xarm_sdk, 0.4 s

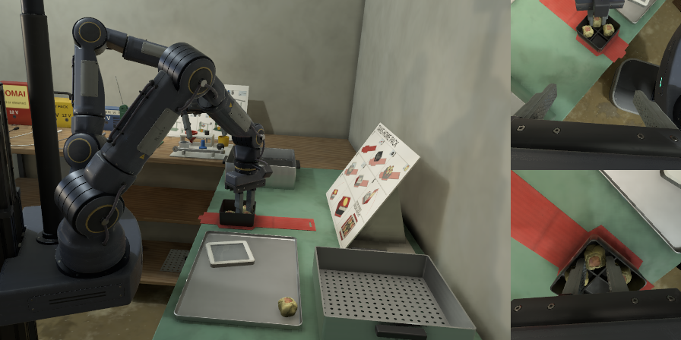R 462 -47 36, 0 0 -100, -93 -37 0, 27. L 409 175 214, 10 -46 -88, -98 -21 0, 110. Base. Camera 79 -1072 507, 35 89 -30, 93 -36 5
right.set_servo_cartesian([462.3, -46.9, 36.3, -180.0, 0.0, -68.3])
right.set_gripper_position(212)
left.set_servo_cartesian([409.5, 175.3, 213.9, 180.0, -28.1, -78.1])
left.set_gripper_position(850)
base.move(0.0, 0.0, 0.0)

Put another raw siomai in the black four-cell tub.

right.set_servo_cartesian([463.0, -47.0, 35.9, -180.0, 0.0, -68.3])
right.set_gripper_position(250)
left.set_servo_cartesian([409.6, 175.4, 213.9, 179.9, -28.1, -78.1])
